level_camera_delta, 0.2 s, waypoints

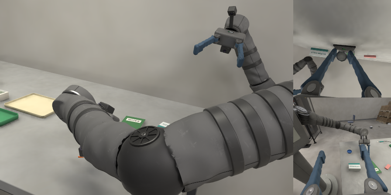R 235 154 833, -43 28 -86, -90 -11 42, 124. L -37 406 758, 44 59 68, -83 -1 55, 39. Camera 436, 3 35 94, 100 -9 0

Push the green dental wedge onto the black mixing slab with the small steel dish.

R500500500 L497490501485508521492
